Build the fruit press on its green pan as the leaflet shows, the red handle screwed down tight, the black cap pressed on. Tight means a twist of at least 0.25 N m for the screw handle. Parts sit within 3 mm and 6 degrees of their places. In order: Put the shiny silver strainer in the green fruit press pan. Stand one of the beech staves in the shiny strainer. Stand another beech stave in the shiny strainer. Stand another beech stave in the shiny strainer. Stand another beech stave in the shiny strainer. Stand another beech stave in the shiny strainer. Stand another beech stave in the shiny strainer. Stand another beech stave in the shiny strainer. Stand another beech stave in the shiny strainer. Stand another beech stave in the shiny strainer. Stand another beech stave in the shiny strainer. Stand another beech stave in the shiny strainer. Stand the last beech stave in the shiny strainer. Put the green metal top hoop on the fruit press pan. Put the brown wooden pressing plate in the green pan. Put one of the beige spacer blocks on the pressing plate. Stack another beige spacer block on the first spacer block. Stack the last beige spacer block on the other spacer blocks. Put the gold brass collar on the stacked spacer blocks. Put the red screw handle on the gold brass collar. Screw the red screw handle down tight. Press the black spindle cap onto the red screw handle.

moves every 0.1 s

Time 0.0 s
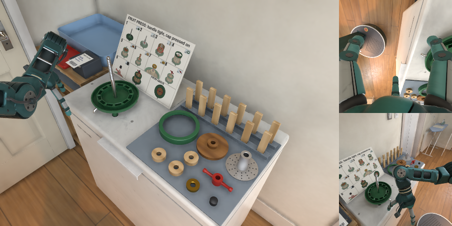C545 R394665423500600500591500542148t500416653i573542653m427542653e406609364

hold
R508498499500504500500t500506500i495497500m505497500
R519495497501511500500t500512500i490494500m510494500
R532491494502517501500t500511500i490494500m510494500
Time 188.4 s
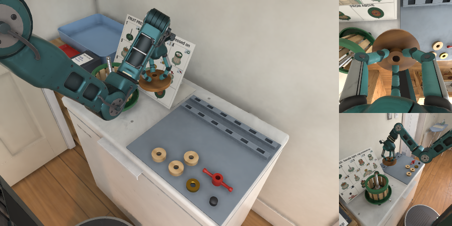C545 R487641439500600500528500404034t500475651i523513651m478513651e460617375

R453473528501494500500
R452474528500495500500
R451475528500495501500
R451477527500495501500
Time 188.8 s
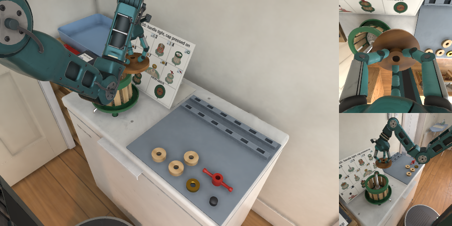C545 R466630451500600500535500406034t500475651i523513651m478513651e454614385

R451480526500495500500
R453485524500495500500
R459491520501496500500
R467498516501497500500
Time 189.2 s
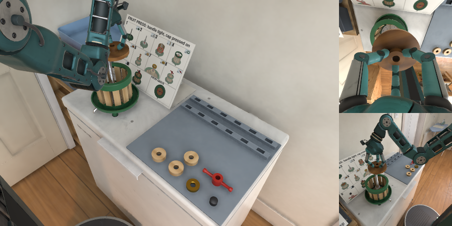C545 R447625460501600500541500409034t500475651i523513651m478513651e445609393

R478505510500498501500
R488509505500498501500
R496507501
R498504501
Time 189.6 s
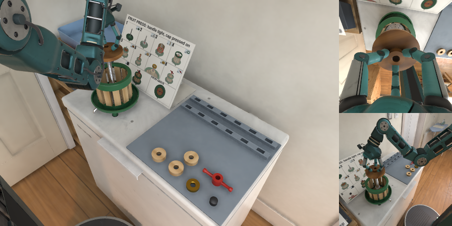C545 R442628462500600500543500410034t500475651i523513651m478513651e442609394

hold
hold
R500500499
hold
hold
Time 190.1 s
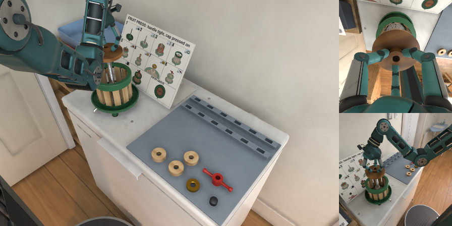C545 R442628462500600500543500410034t500475651i523513651m478513651e442610393

hold
hold
R500499499
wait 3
R500505500
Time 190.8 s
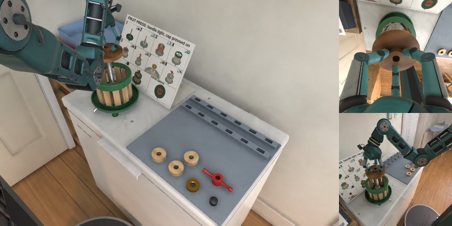C545 R442628462500600500543500410034t500475651i523513651m478513651e442610393

R500511500
R500514500
R501515501
R501522500
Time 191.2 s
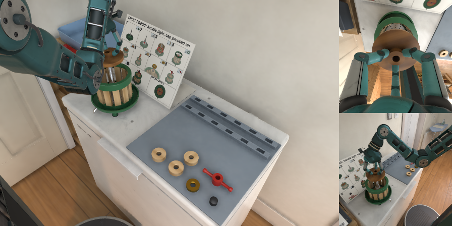C545 R442635462500600500543500410034t500475651i523513651m478513651e442611391

R500529499
R500533500
R500536500
R500537499
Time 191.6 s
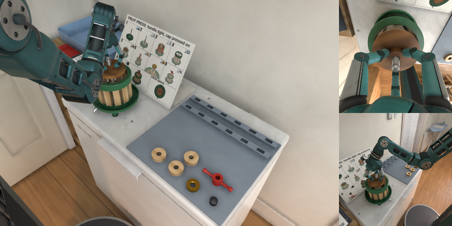C545 R442650462500600500543500410034t500475651i523513651m478513651e441615386

R500535499
R500529500
R500521500
R500513500
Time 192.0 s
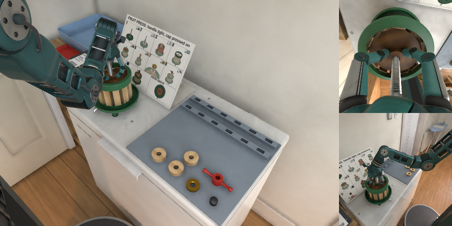C545 R442661462500600500543500410034t500475651i523513651m478513651e440617383

R500507499
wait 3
Rt500510496i487491494m513492494
R500499500t500503499i495497498m505497498
Rt500499500i501500500m499500500
R500498500t500499500
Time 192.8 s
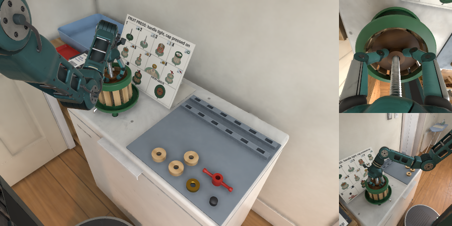C545 R442662462500600500543500410038t500473652i524514652m477513652e440618382

Rt500498500i501501500m499501500
R500496500t500498500i502501500m498501500
R500487500t500495500i504502500m495503500
R500476500t500495500i504503500m495503500
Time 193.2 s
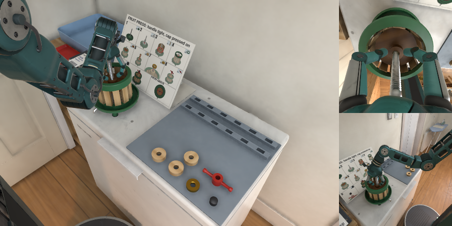C545 R442658462500600500543501410044t500469652i526515652m474515652e440617383

R500465500
R500459500t500497501i503502501m497502501
R500459500t500492501i507504501m493504501
R500464498500500500500t500491500i508505500m492505500
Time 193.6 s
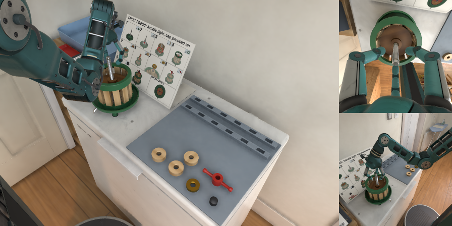C545 R442642462500600501543501410058t500462653i532518653m468518653e441615387

R503469497500499500500t500493500
R507474495501498500500i503502500m497502500
R514481490
R521490483501499500500
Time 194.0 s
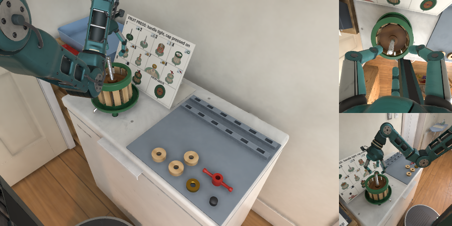C545 R446632459500600503544502410068t500458653i537521653m463521653e443613389

R527500475500498500500
R533509468500498500500
R536518463
R536524460499499499500
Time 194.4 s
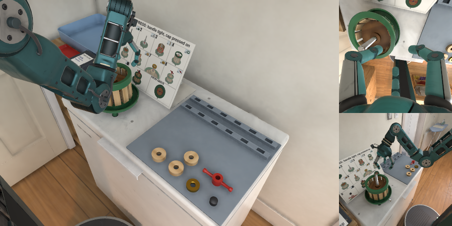C545 R460637445500600503546503411068t500458653i537521653m463521653e449618380

R534529458
R532531458499499499500
R530532457499500499500
R529532456
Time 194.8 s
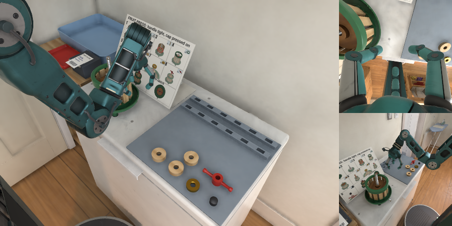C545 R474650427501600502547502412068t500458653i537521653m463521653e450624364

R527533455498501500500
R524533454
R523533453499502500500
R522533453
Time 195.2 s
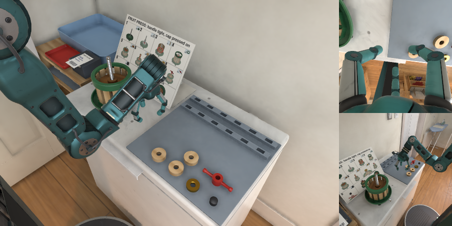C545 R485664408501600501545501411068t500458653i537521653m463521653e446628351

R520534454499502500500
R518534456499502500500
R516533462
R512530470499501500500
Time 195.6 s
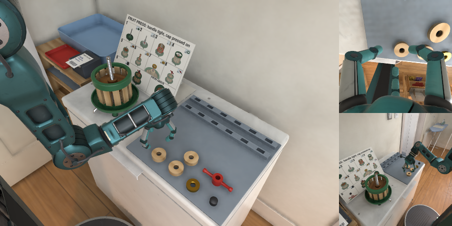C545 R492678390500600501543501410068t500458653i537521653m463521653e442629344

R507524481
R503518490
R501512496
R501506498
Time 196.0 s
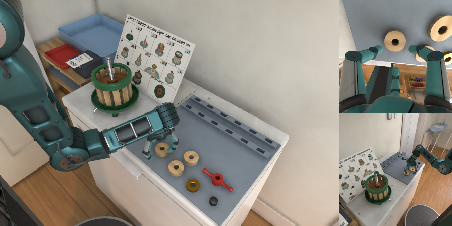C545 R494685386500600501543501410068t500458653i537521653m463521653e441629342

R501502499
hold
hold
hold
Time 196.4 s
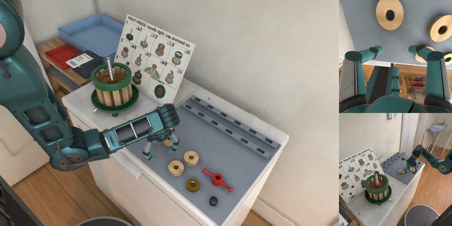C545 R494686386500600500543500410068t500458653i537521653m463521653e441629342

hold
R500500501
R504498508
R509496516
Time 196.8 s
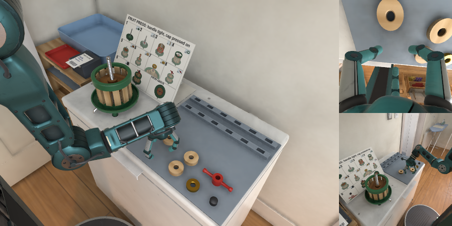C545 R495685388500600500543500410068t500458653i537521653m463521653e442629343

R512496522
R512497523
R510500519
R506504512
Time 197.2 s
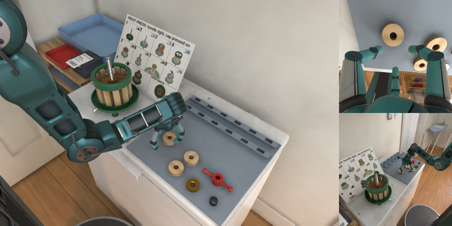C545 R499685397500600500543500410068t500458653i537521653m463521653e449628348

R502504506
R501502503
hold
hold
hold
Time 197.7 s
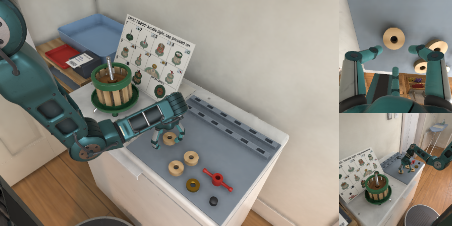C545 R500686398500600500543500410068t500458653i537521653m463521653e450627349

R505498509
R509496517
R510498518
R507502513
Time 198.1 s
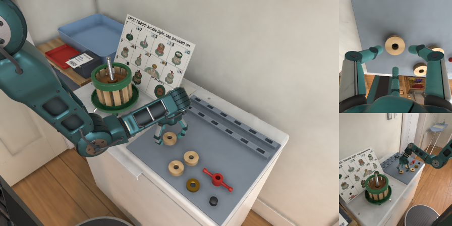C545 R503685403500600500543500410068t500458653i537521653m463521653e454626352

R504503508
R502502504
hold
hold
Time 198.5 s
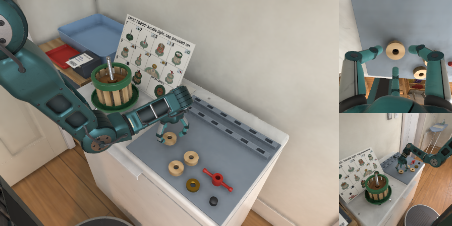C545 R504686405500600500543500410068t500458653i537521653m463521653e456625353

R500508500
R500517501
R501519501
R501516501
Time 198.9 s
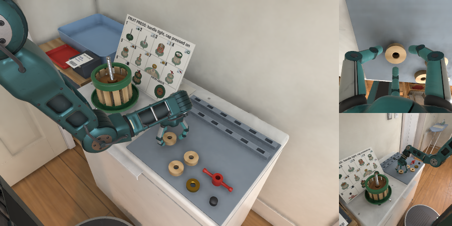C545 R504691406500600500543500410068t500458653i537521653m463521653e457625354

R500510500
hold
hold
Rt500503500i497499500m503498500
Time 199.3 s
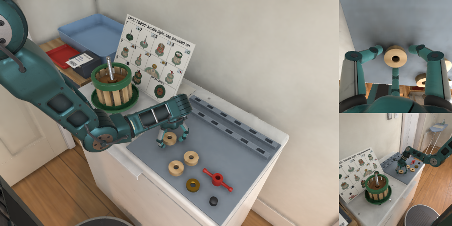C545 R504694406500600500543500410068t500458653i537521653m463521653e457625354

Rt500509500i493496500m508496500
Rt500512500i489494500m511494500
Rt500512500i489494500m511494500
Rt500502499i498499499m502499499
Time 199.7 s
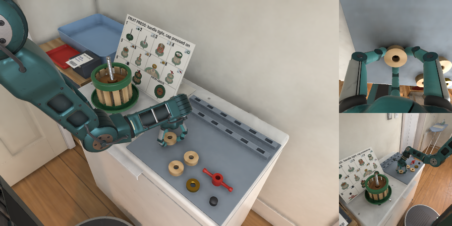C545 R504694406500600500543500410048t500468653i528516653m472516653e457625354

Rt500505498i494497497m507496497
Rt500509496i489493495m512493495
Rt500511496i486492495m514492495
hold
hold
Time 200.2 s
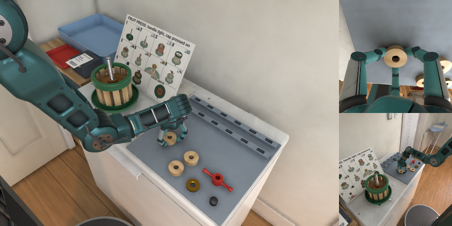C545 R504694406500600500543500410046t500469652i527516652m473516652e457625354

R500490500i488493496
R500480501
R498475503
R494474507
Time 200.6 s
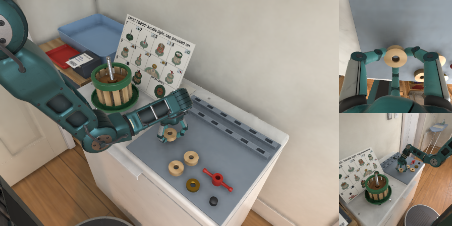C545 R504687406500600501543500410046t500469652i528516652m473516652e456625354

R488470514
R481466522
R474463529
R469460534
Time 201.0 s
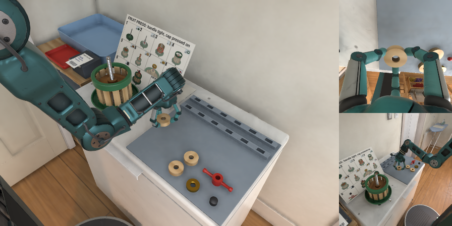C545 R496673415500600500543500410046t500469652i528516652m473516652e454625356

R465460535
R464462536
R463463536
R463463536
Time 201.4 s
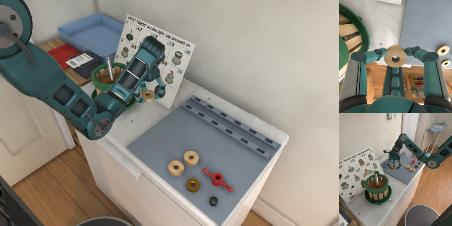C545 R481656430501600500543500410046t500469652i528516652m473516652e452624364

R462463535
R461464535
R460465535
R460466535
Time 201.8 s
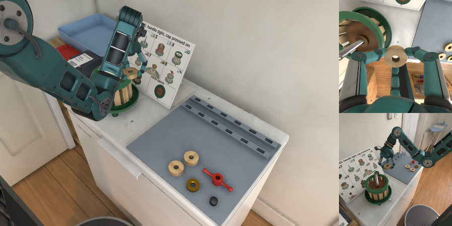C545 R464641444500600500543500410046t500469652i528516652m473516652e450619377

R461469534
R462473532
R467482527
R473491522
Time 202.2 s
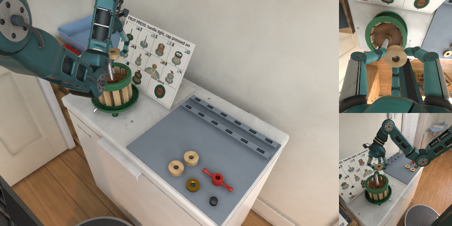C545 R448630458500600500543500410046t500469652i528516652m473516652e445612390

R482501514
R490507507
R496507503
R498504501
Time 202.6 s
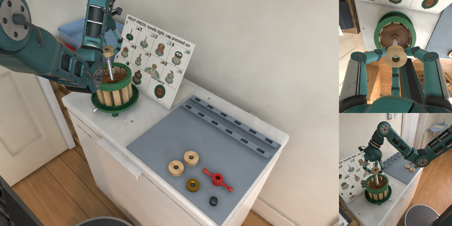C545 R442631462500600500543500410046t500469652i528516652m473516652e442611392

R499502500
hold
hold
hold
R500505500i488492496m512492495
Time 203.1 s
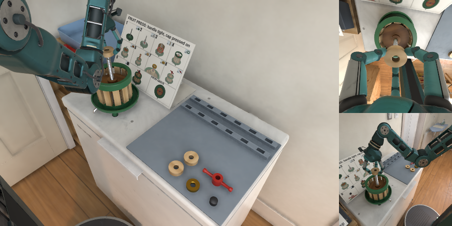C545 R442632462500600500543500410046t500469652i528516652m473516652e442611392

R500510500i488492496m512492495
R500513500i488492496m512492495
R500514500i488492496m512492495
R500518500i488492496m512492495
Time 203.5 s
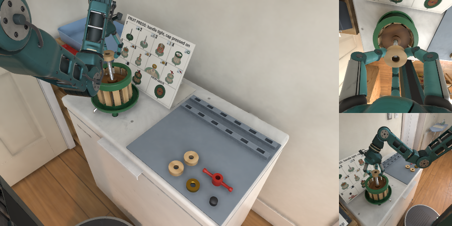C545 R442637462500600500543500410046t500469652i528516652m473516652e441613390

R500524500i488492495m512492495
R500530500i488492495m512492495
R500532500i488492495m512492495
R500534499i489492496m512492495
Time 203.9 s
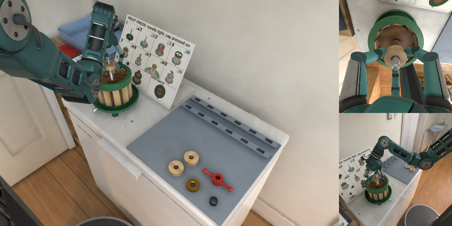C545 R442649462500600500543500410046t500469652i527516652m473516652e441616385

R500533499i489492496m512492495
R500527499i489492496m512491496
R500519500i489491496m512491496
R500512500i489491496m512491496
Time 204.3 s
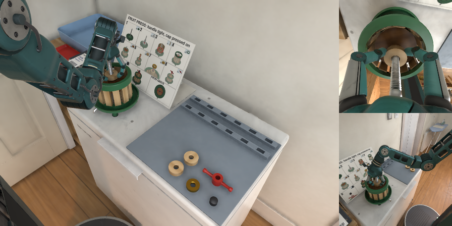C545 R442661462500600500543500410046t500469652i527516652m473516652e440618382

R500506500i489491496m512491495
R500502500i489491496m512491495
Ri489491496m512491495
Ri489491495m512491495
Ri489491495m512491495
Rt500508498i491493497m509493497
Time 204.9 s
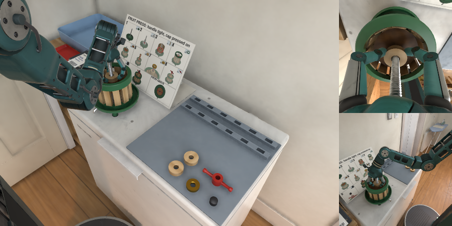C545 R442662462500600500543500410047t500468652i528516652m472516652e440618382

R500500500t500503499i497498499m503498499
R500499500t500499500i501500500m499500500
Rt500499500i501501500m499501500
R500497500t500498500i501501500m499501500
R500487500t500498500i502501500m498501500
R500476500t500494500i505503500m495503500
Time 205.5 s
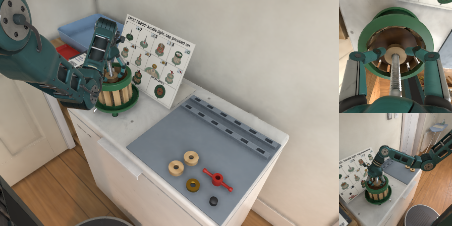C545 R442658462500600500543500410053t500465652i530517652m470517652e440618382

R500467500t500494500i506503500m494504500
R500464500t500498500i502501500m498501500
R500468501t500496500i503502500m496502500
R502475500
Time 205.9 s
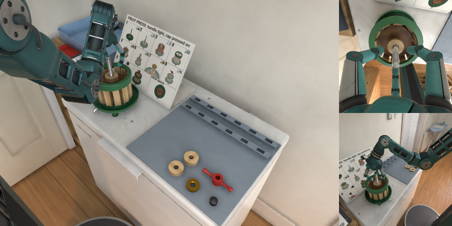C545 R442645462500600501543501410064t500460652i535520652m465520653e441615386

R507482500500501500500
R514486499
R522493494
R528499488500501500500
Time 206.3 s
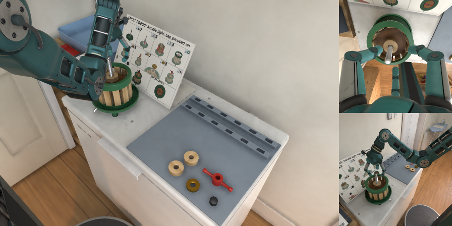C545 R449640461500600501542501409067t500458652i536521652m464521652e444614388

R533507478500502500500
R536512469500502501500
R537517461
R536519456499501500500
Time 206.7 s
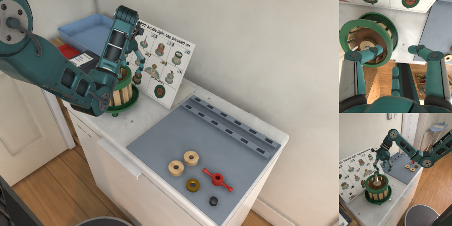C545 R464646447499600501540502408067t500458652i536521652m464521652e449619378

R535520453499501500500
R533521452499501500500
R532521452499501500500
R531522451499501500500
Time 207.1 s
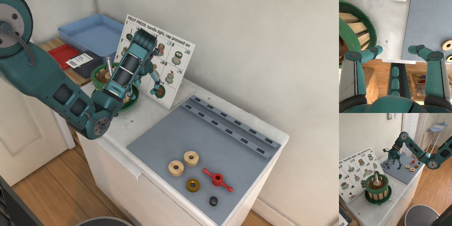C545 R479654427499600501538501408067t500458652i536521652m464521652e451624363

R531521451499502500500
R530522450
R529521450
R529522451499501499500
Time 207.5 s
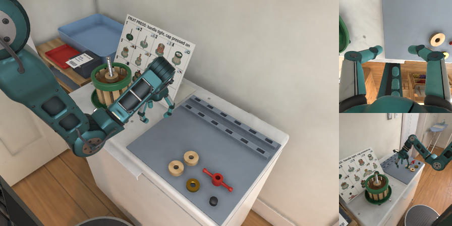C545 R492663406499600501537501407067t500458652i536521652m464521652e449627352

R529522450499502499500
R527523450
R526524451500502499500
R525526453
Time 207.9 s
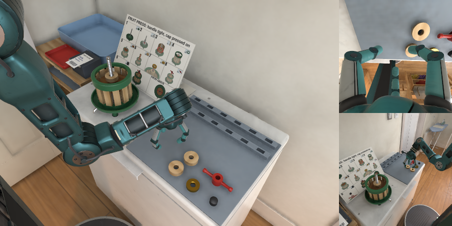C545 R503674385499600501534502406067t500458652i536521652m464521652e449628345

R521526459
R516525467499501499500
R510521479
R505517489
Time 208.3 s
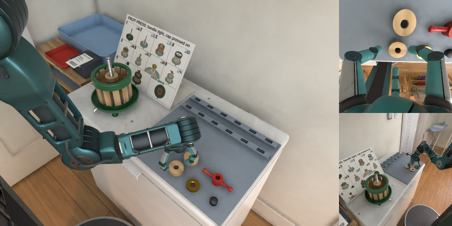C545 R509683373500600501533501406067t500458652i536521652m464521652e450628342

R502511496
R501506498
hold
hold
hold
